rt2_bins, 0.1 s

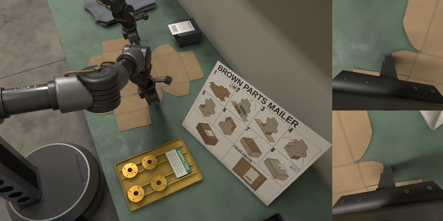R 647 -148 14, 24 -6 -97, -14 -99 3, 0. L 696 210 15, 24 -1 -97, -13 -99 -3, 0. Base. Camera 436 -743 899, 22 51 -83, 92 -39 0

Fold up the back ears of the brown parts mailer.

0 128 128 132 128 128 128 255 128 128 132 128 128 128 255 128 128 128
